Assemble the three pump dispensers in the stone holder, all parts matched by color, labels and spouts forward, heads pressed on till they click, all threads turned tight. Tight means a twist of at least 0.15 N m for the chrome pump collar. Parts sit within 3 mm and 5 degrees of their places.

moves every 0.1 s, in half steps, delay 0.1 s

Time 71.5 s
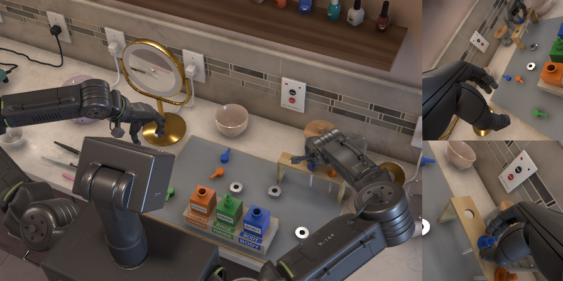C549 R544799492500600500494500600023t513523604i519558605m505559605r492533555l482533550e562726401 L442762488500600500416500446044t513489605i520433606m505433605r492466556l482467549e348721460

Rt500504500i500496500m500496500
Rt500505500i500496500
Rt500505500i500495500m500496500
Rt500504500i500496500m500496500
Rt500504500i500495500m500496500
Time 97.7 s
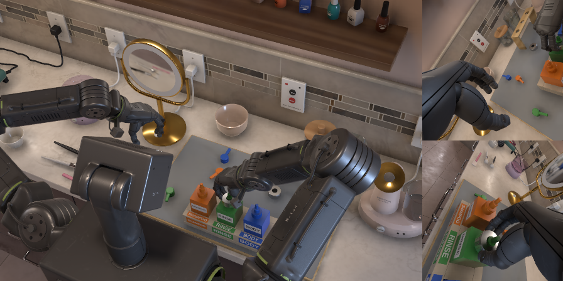C549 R489796464501600500430501571028t512518604i520558605m506559605r491536547l482535543e543699410 L441762488500600500416500446044t513489605i520433606m505433605r492466556l482467549e349721460

R504498499502526499500
R501498497502526499500
R499498498500526500500
R499498498500526500500
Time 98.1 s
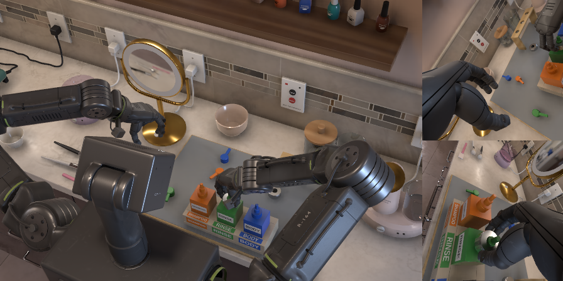C549 R489796464500600500442500582028t512518604i520558605m506559605r491536547l482535543e549706408 L442762488500600500416500446044t513489605i520433606m505433605r492466556l482467549e349721460

R501500497500548500500e514538503
R501500497500580500500
R501498497500610500500e486546536
R502498499502622499500e456526556
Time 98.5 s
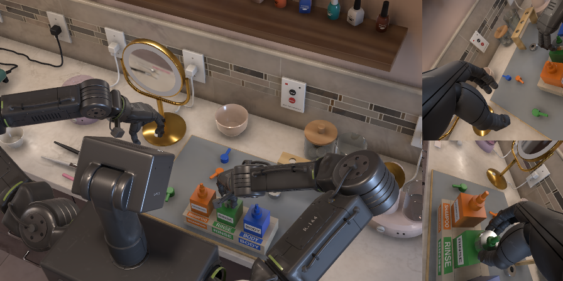C549 R489796464500600499467501595028t512518604i520558605m506559605r491536547l482535543e552713408 L442762488500600500416500446044t513489605i520433606m505433605r492466556l482467549e348721460

R502498499502626499500e424496569
R499500498502626499500e391460573
R499498496501600497500e394448557
R500498496501560497500
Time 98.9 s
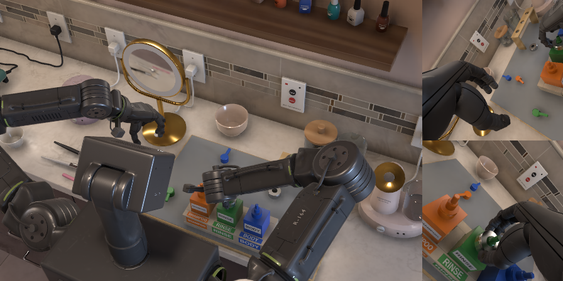C549 R489796464499600499541501591028t512518604i520558605m506559605r491536547l482535543e542714419 L442762488500600500416500446044t513489605i520433606m505433605r492466556l482467549e349721460

hold
hold
hold
hold
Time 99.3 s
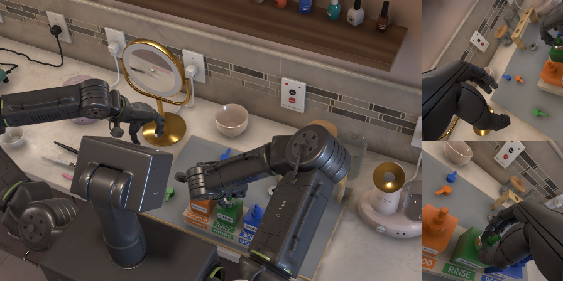C549 R489796464500600500563500577028t512518604i520558605m506559605r491536547l482535543e533709423 L442762488500600500416500446044t513489605i520433606m505433605r492466556l482467549e349720460

hold
R499498498499498498500t503518496i499492498m499491497
R501498497500494500500t501507499i500497499m500496499
R501498497500492500500t500499500i500501500m500501500
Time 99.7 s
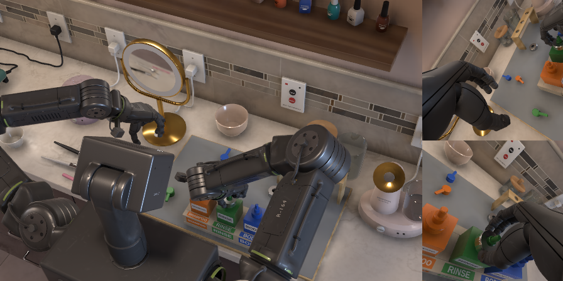C549 R489796464500600500563500578028t513518604i520558605m505559605r491536547l482535543e533709423 L442762488500600500416500446044t513489605i520433606m505433605r492466556l482467549e349721460

R503500497500484500500
R501500497500452500500t500499500i500502500m500502500
R501498497500414500500t500498500i500502500m500502500e567506456
R501498497501388502500t499496500i500505500m500505500
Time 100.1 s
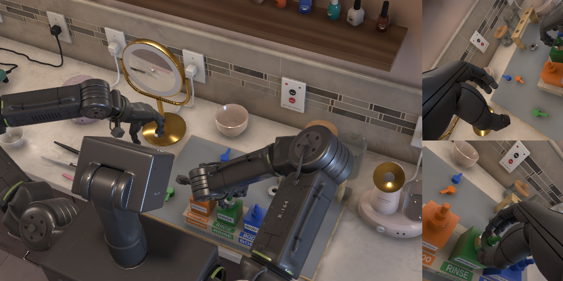C549 R489796464500600500553500585032t513516604i520560605m505560605r491536547l482535543e535709421 L442762488500600500416500446044t513489605i520433606m505433605r492466556l482467549e349721460

R502498495501378502500t499494500i500506500m500506500r500499504l500499501e574496436
R502500495503374501500t500496500i500505500r500499503l500498505e541472447
R500498496503380501500t500499500r501498504l500499503
R499496498503408501500i499502500m500501500r500499504l501498503
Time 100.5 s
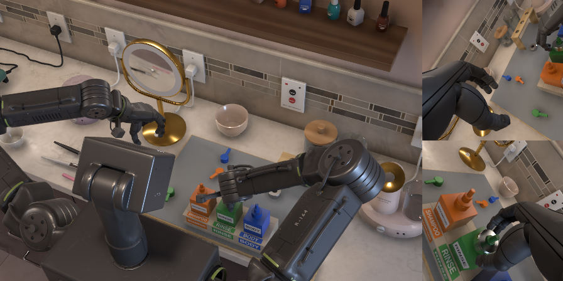C549 R489796464500600499486501599043t512511604i521566605m505566605r491535550l481534544e547708412 L442762488500600500416500446044t513489605i520433606m505433605r492466556l482467549e349721460

R499496498501442502500l501499502
R501498497500466500500r500501503l501499502
R501500497500474500500r500500502
R501498497500478500500l500500501
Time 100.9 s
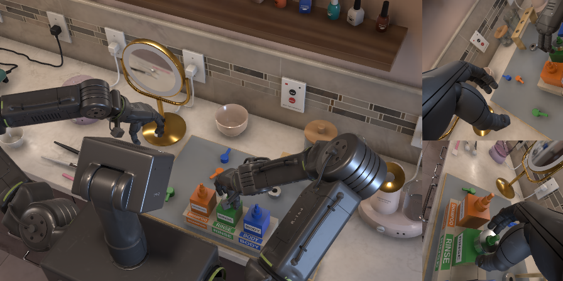C549 R489796464500600500444500583044t512511604i520568605m505567605r492534554l482532548e545701410 L442762488500600500416500446044t513489605i520433606m505433605r492466556l482467549e348721460

R501498497500478500500l500500501
R501498497500478500500
R499498498501476502500
R499498498501476502500l500501501e480490510
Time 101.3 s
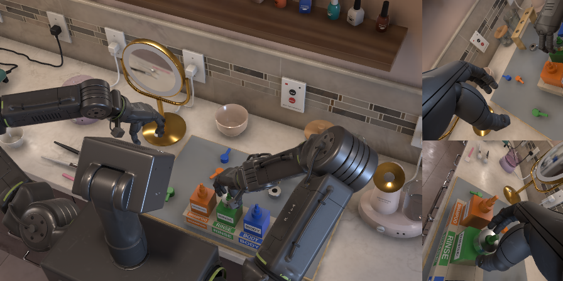C549 R489796464500600500433500574044t512511604i520568605m505567605r492534555l482532549e540697411 L442762488500600500416500446044t513489605i520433606m505433605r492466556l482467549e349721460

R501500497500476500500e492498507
R502500495499462498500
R502500495499430498500
R500500496500398500500e513544521
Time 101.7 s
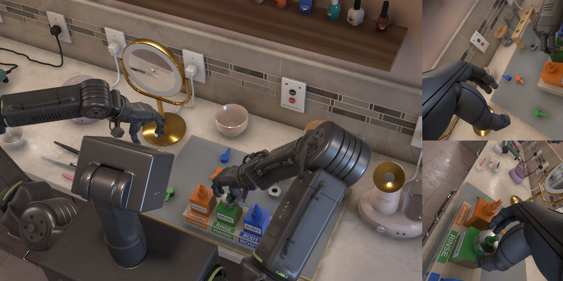C549 R489796464500600500422500562044t512511604i520568605m505567605r492534555l482533550e538696412 L442762488500600500416500446044t513489605i520433606m505433605r492466556l482467549e349720460

R501500497500382500500e521570526
R503500497500376500500e525592531
R505500496499376498500e511598539
R507500497499396498500e498584537
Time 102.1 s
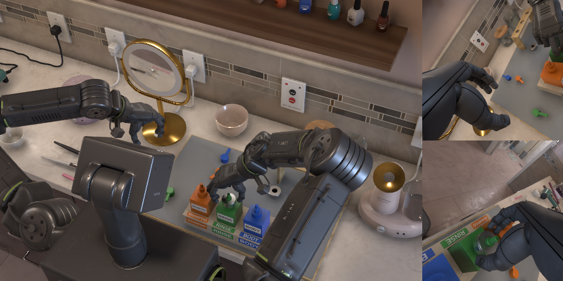C549 R488796464500600500400500500044t512511604i520568605m505567605r492534555l482533550e541706416 L442762488500600500416500446044t513489605i520433606m505433605r492466556l482467549e348721460

R505500496500436500500e494552524
hold
hold
hold
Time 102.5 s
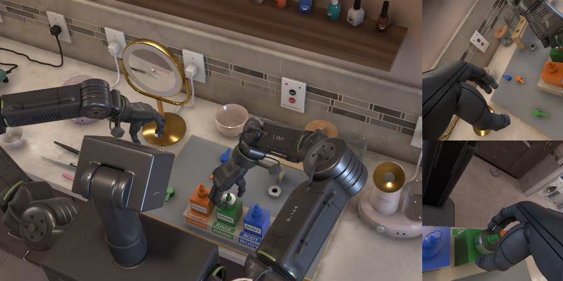C549 R489796464500600500411500455044t512511604i520568605m505567605r492534555l482533550e541717420 L442762488500600500416500446044t513489605i520433606m505433605r492466556l482467549e348721460

hold
R499498498500502500500t500505500i500495500m500495500
R499498498500504500500
R499498498500506500500t500505500m500495500
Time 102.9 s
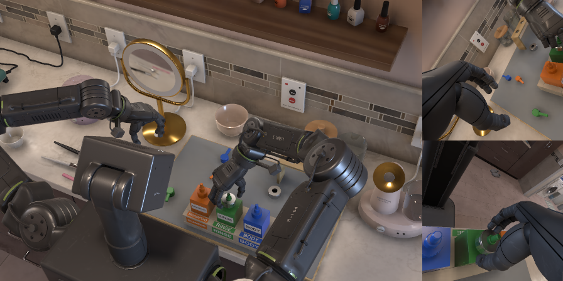C549 R489796464500600500411500455039t512513605i520565605m505565605r492534555l482533550e541717420 L442762488500600500416500446044t513489605i520433606m505433605r492466556l482467549e348721460

R501498497500506500500t500504500i500496500m500495500
R501500497500510500500t500504500i500496500m500495500
R501500497500518500500t500504500i500496500m500495500
R501500497500552500500t500501500i501500500m500499500
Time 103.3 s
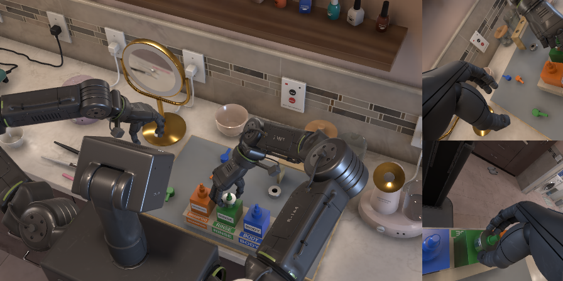C549 R489796464500600500408500460031t512517605i520561605m505560606r492534555l482533550e541716420 L442762488500600500416500446044t513489605i520433606m505433605r492466556l482467549e348721460

R501500497500590500500t501509498i500497499m500496498r500500499l500500499
R502500495500616500500t502517496i499493499m499492497r500500498l501500498
R502498495500622500500t502521494i498490498m499489496
R502498495501608502500r500500498l501500498
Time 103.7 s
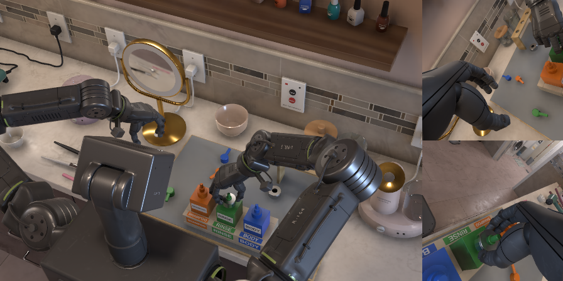C549 R489796464500600500401500512028t512519604i520561605m505560605r492534554l482533549e546711415 L442762488500600500416500446044t513489605i520433606m505433605r492466556l482467549e348721460

R501498497501590502500t502520494i499489497m500488496r500500498l500500498
R499498498501578502500r500500498
R498496501503566501500r500500498l500500498
R501498497502554499500r500500498e469470504
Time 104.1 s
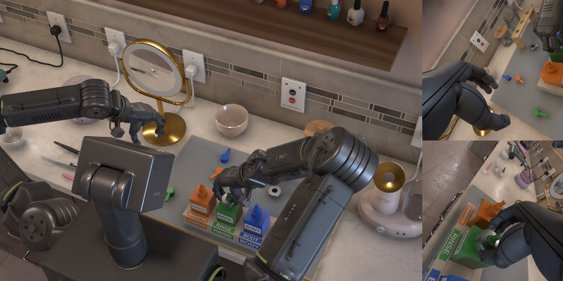C549 R489796464499600500422499563028t512519604i520560605m505559605r492533552l482533547e541699411 L442762488500600500416500446044t513489605i520433606m505433605r492466556l482467549e348721460

R503498497501542497500e487488501
R504502494499536496500i498490498r500500498l500501498
R504500494497536499500
R500500496500534500500
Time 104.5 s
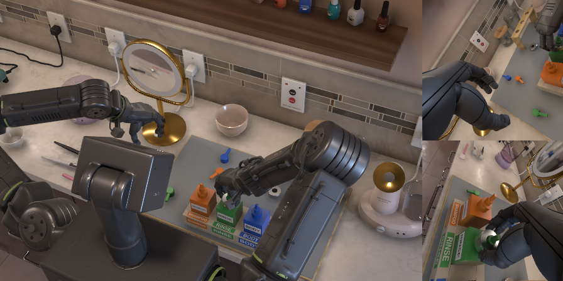C549 R489796464500600500442500581028t512519604i520560605m505559605r492533549l482534545e538695412 L442762488500600500416500446044t513489605i520433606m505433605r492466556l482467549e349721460

R501498497500534500500r500501499l500501499
R499498498500544500500e508514503
R499498498501572502500e527544509
R499500498500602500500e524560523
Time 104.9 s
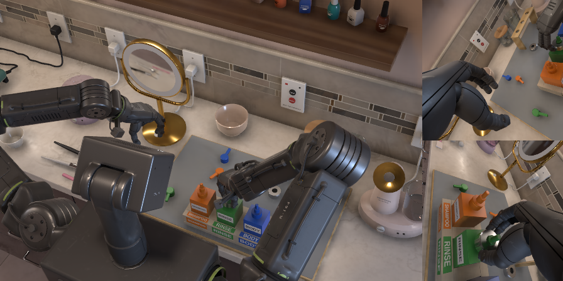C549 R489796464500600500463500593028t512519604i520560605m505559605r492534548l482535543e538696412 L442762488500600500416500446044t513489605i520433606m505433605r492466556l482467549e349721460

R503500497500620500500t503521494r500501499l500500499e486544540
R502500495499626498500e444522554
R499498496501626497500
R499498496501614497500e427516550
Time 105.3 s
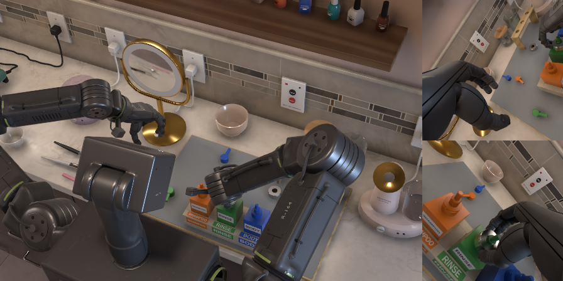C549 R490796464499600499533501594028t513519604i520560605m505559605r492535547l481535543e537703417 L442762488500600500416500446044t513489605i520433606m505433605r492466556l482467549e349721460

R499498496502574499500
R501500497502536499500
hold
hold
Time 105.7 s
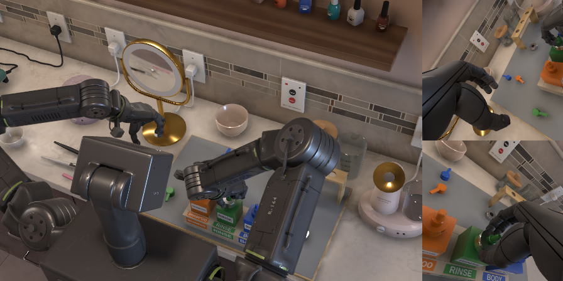C549 R489796464500600500569500572028t513519604i520560605m505559605r492535547l481535543e528705424 L442762488500600500416500446044t513489605i520433606m505433605r492466556l482467549e349721460

hold
hold
hold
R500498500
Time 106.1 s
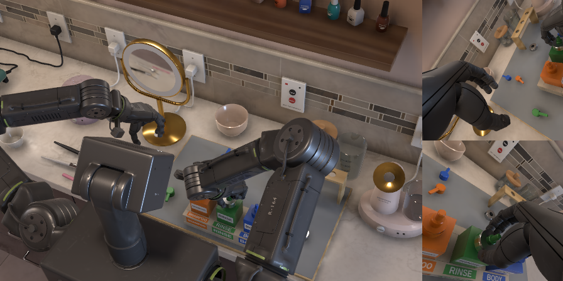C549 R489796464500600500570500572028t513519604i520560605m505559605r492535547l481535543e528705424 L442762488500600500416500446044t513489605i520433606m505433605r492466556l482467549e349721460

hold
hold
hold
R501498497500498500500t501514497i499493499m500493498r500501500
R501498497500494500500t500503500i500498500m500498500r500501500
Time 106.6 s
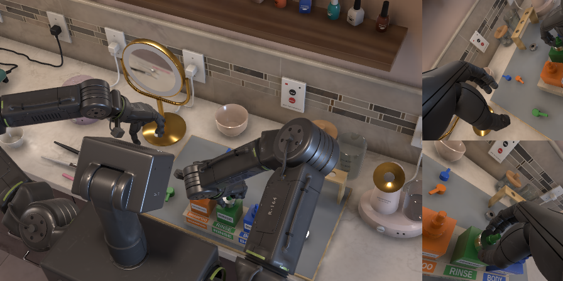C549 R489796464500600500570500572028t513519604i520560605m505559605r492535547l481535543e527705424 L442762488500600500416500446044t513489605i520433606m505433605r492466556l482467549e349721460

R501498497500492500500t500499500i500501500m500501500r500499500
R501498497500486500500t500499500i500501500m500501500r500499500
R501500497500456500500t500499500i500502500m500502500
R500500496500422500500t500498500i500503500m500503500e577524467
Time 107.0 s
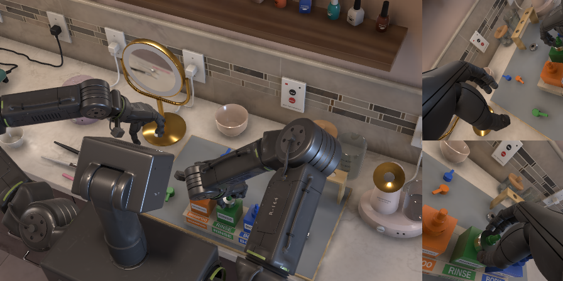C549 R489796464500600500564500577032t513517605i520561606m505561606r492535547l481535542e528705423 L442762488500600500416500446044t513489605i520433606m505433605r492466556l482467549e349721460

R500500496501398502500t500494500i500506500m500507500r500500502l500500501e601534451
R503498497501390502500r500499503l500499503
R503498497501388502500l501498504e568500443
R501498497503388501500t500499500r500499505l501499504e535472454
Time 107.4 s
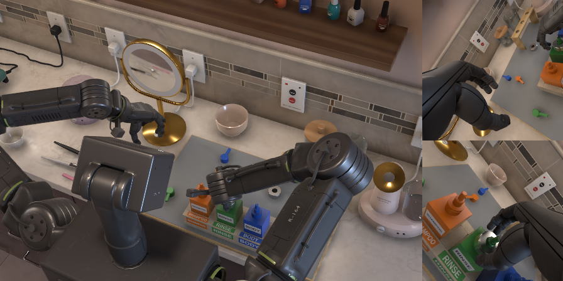C549 R489796464500600499510501599043t513511605i520567606m505567606r492534549l481534544e542708416 L442762488500600500416500446044t513489605i520433606m505433605r492466556l482467549e349720460

R499498496503386501500
R499498498501392502500l500500501
R501498497501416502500r500500503l500500501
R504496499501446502500r500500502l500500501
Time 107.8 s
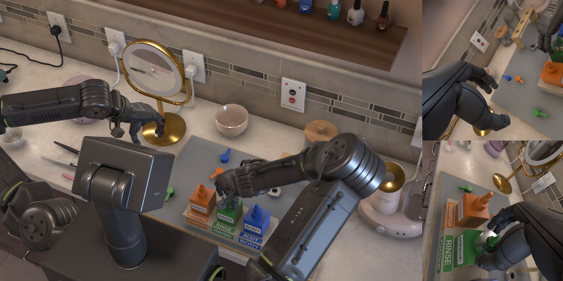C549 R489796464500600500446500584044t513511605i520567606m505568606r492533554l482533547e545702410 L442762488500600500416500446044t513489605i520433606m505433605r492466556l482467549e348721460

R503498497500466500500
R499496498501474502500l500500502
R499498498500474500500e483492507
R501498497500474500500
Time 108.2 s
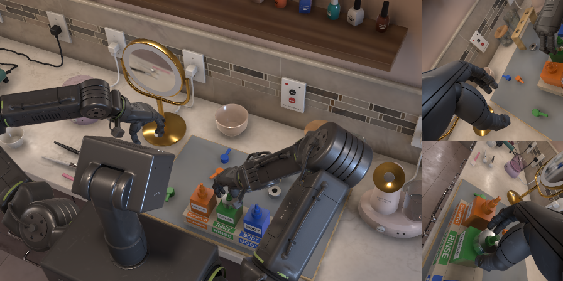C549 R489796464499600500428499570044t513511605i520567606m505568606r492533555l482533549e539696412 L442762488500600500416500446044t513489605i520433606m505433605r492466556l482467549e349721460

R504502494499474498500
R505502496499474498500
R503500497500464500500
R501498497500436500500
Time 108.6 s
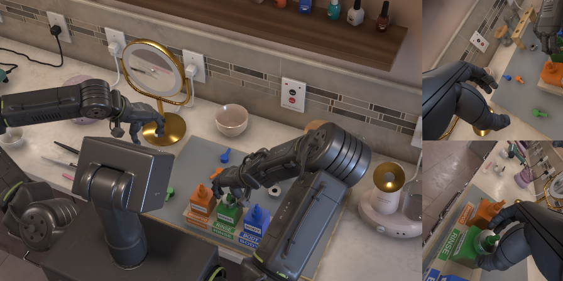C549 R489796464500600500418500557044t513511605i520567606m505568606r492533555l482533550e538697412 L442762488500600500416500446044t513489605i520433606m505433605r492466556l482467549e349721460

R499498498500410500500e511544522
R499498498500394500500e517566528
R501500497500390500500e521586531
R505500496500388500500e509590535
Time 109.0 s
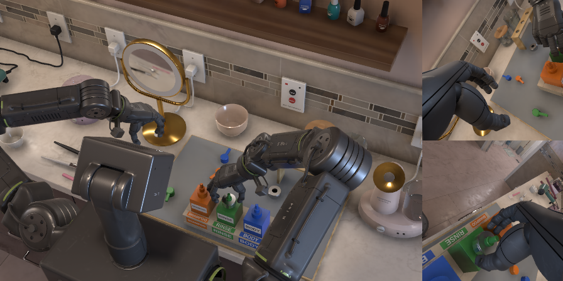C549 R489796464500600500400500507044t513511605i520567606m505568606r492533555l482533550e540703415 L442762488500600500416500446044t513489605i520433606m505433605r492466556l482467549e348721460

R505500496500404500500e500580532
R503500497500438500500
hold
hold
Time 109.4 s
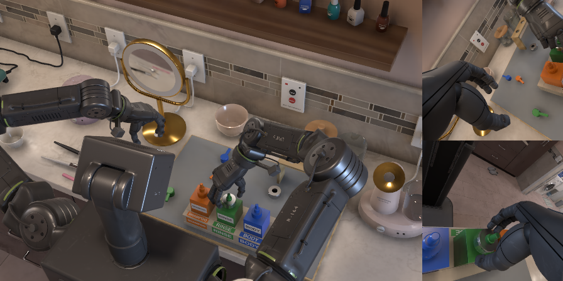C549 R489796464500600500410500456044t513511605i520567606m505568606r492533555l482533550e541716420 L442762488500600500416500446044t513489605i520433606m505433605r492466556l482467549e348721460

R500498496
hold
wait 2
R500498496
hold
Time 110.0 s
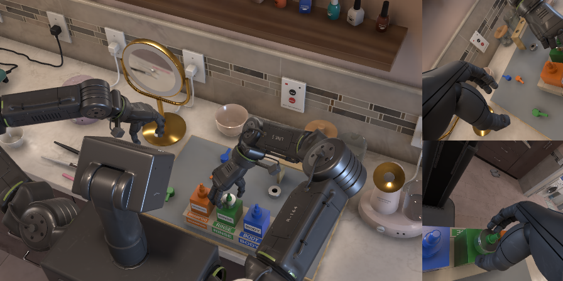C549 R489796464500600500411500455044t513511605i520567606m505568606r492533555l482533550e541717421 L442762488500600500416500446044t513489605i520433606m505433605r492466556l482467549e348721460

hold
hold
R501500497500502500500t500505500i500495500m500495500
R501500497500504500500m500494500
R501500497500506500500t500505500i500495500
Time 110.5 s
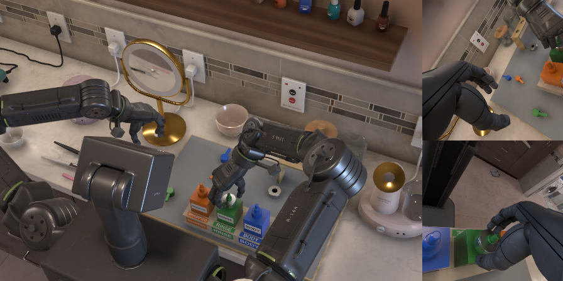C549 R489796464500600500410500456039t513513605i520565606m505565606r492533555l482533550e541717421 L442762488500600500416500446044t513489605i520433606m505433605r492466556l482467549e348721460

Rt500505500i500494500m500494500
R501498497500508500500i500494500m500494500
R501498497500518500500t500504500i500496500m500494500
R501500497500552500500t500504499m500498499
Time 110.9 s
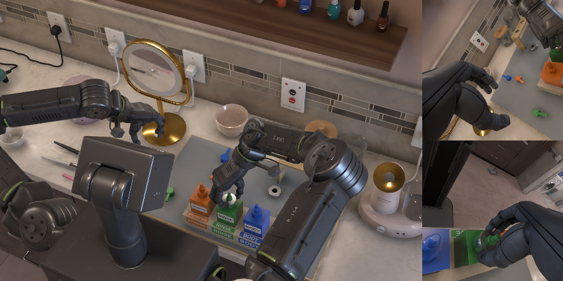C549 R489796464500600500409500460030t513516605i520560606m505559606r492533555l482533550e541717420 L442762488500600500416500446044t513489605i520433606m505433605r492466556l482467549e348721460

R500500496502590499500t501513497i499494498m500495497r500501498l500500499
R502500495502616499500t502521494i499490497m500492496r500500497l500500498
R502498495500622500500t502522494i498489497m500490497l501500498
R501498497501606502500i498488497m500489497r500500498l501500498
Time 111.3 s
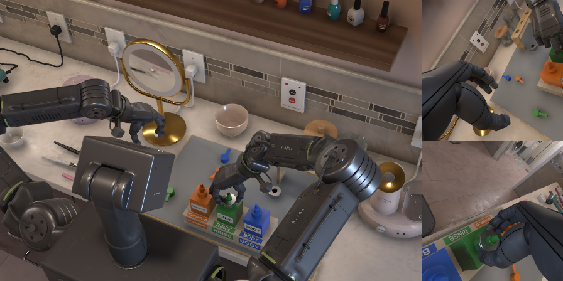C549 R489796464501600500401501512028t512518604i521559605m505559605r492534553l482533549e546711415 L442762488500600500416500446044t513489605i520433606m505433605r492466556l482467549e348721460

R501498497501588502500r500500498l501500498
R499498498501574502500t503521494r500500498
R499496498501564502500r500500498l500500498
R501498497502552499500e471470503
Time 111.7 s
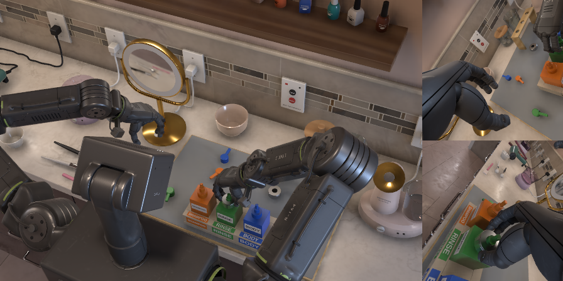C549 R489796464499600500421500562028t512518604i520559605m505558605r492534551l483533546e541699412 L442762488500600500416500446044t513489605i520433606m505433605r492466556l482467549e348721460

R503498497501540497500r499500498l500500498
R505502496499536496500
R503500497499534498500e500502500
R501500497500532500500r500501499l500501499
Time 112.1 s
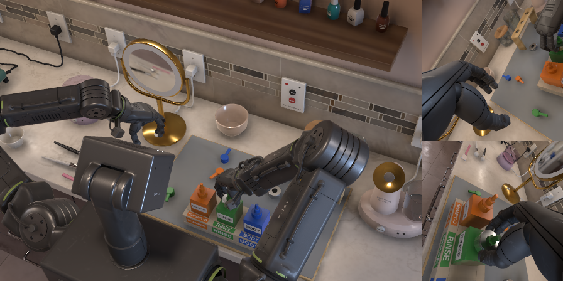C549 R489796464500600500440500580028t513518604i520559605m505558605r492533549l482533544e537695412 L442762488500600500416500446044t513489605i520433606m505433605r492466556l482467549e349721460

R500498496500532500500
R500498496500532500500
R499498498501546502500e513520506
R499500498501576502500t503522494r500501499l500501499e532550511
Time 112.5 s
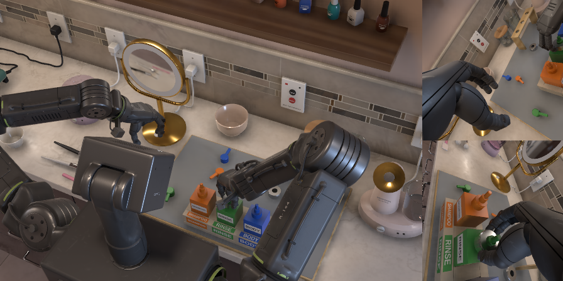C549 R489796464500600500457500590028t513518604i520559605m505558605r492534548l482534544e537695412 L442762488500600500416500446044t513489605i520433606m505433605r492466556l482467549e349721460

R501500497500604500500e521564526
R502500495499620498500e476540544
R502500495499626498500e438520555
R499498496502628499500
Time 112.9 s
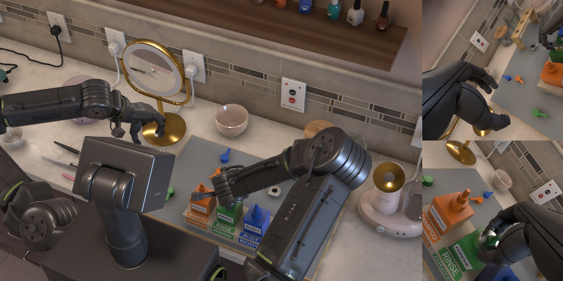C549 R490796464500600499518501598028t513518604i520559605m505558605r492535547l482535543e540703416 L442762488500600500416500446044t513489605i520433606m505433605r492466556l482467549e349720460

R499498498502608499500e432516546
R499498496502566499500
R501498497
hold
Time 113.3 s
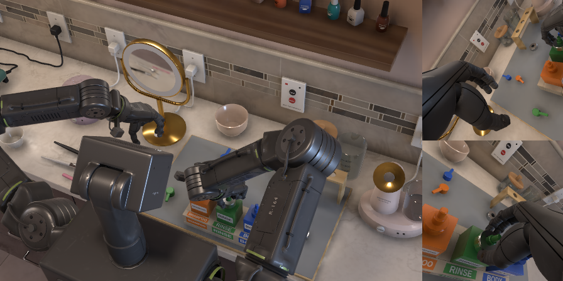C549 R489796464500600500568500573028t513518604i520559605m505558605r492535547l482535543e529706424 L442762488500600500416500446044t513489605i520433606m505433605r492466556l482467549e349721460

R501498497500502500500
hold
hold
hold
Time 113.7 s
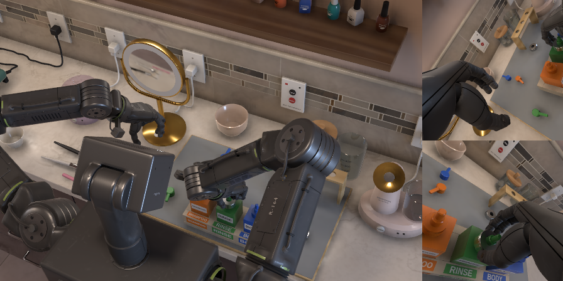C549 R489796464500600500569500572028t513518604i520559605m505558605r492535547l482535543e528706424 L442762488500600500416500446044t513489605i520433606m505433605r492466556l482467549e349721460

hold
R501498497500498500500t501511498i499494499m500495498
R501498497500494500500t500501500i500499500m500499500
R501498497502492499500t500499500i500501500m500501500
R501500497502486499500t500499500i500502500m500502500
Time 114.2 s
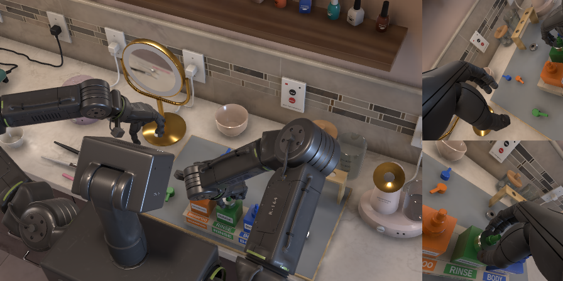C549 R489796464500600500569500573029t513517605i520559606m505559606r492535547l482535543e528706424 L442762488500600500416500446044t513489605i520433606m505433605r492466556l482467549e349721460

R501500497500456500500t500499500i500502500m500502500
R501500497498422501500t500498500i500503500m500503500e579524465
R501498497500398500500t500494500i500507500m500507500r500499503l500498502e603536451
R503498497501390502500t500495500i500506500l500499502
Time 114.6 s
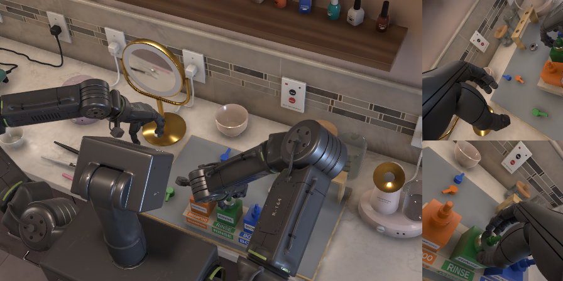C549 R489796464500600499549501587034t513515605i520562606m505561606r492535547l482535543e533706421 L442762488500600500416500446044t513489605i520433606m505433605r492466556l482467549e349721460

R503498497503388501500t500497500r500499506l500498505e568496443
R500500496501388502500l500500503e534470454
R499498496501388502500
R499498498501392502500r500500503l501500503
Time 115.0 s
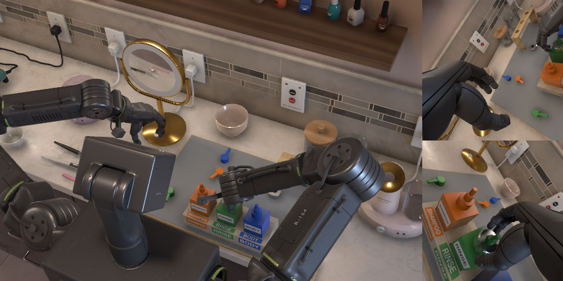C549 R489797464500600500484500599044t513511605i520568606m505568606r492534553l482533547e546707412 L442762488500600500416500446044t513489605i520433606m505433605r492466556l482467549e348721460

R501498497501416502500
R502496499501444502500l500500501
R502496499501464502500l500500501
R499496498503470501500
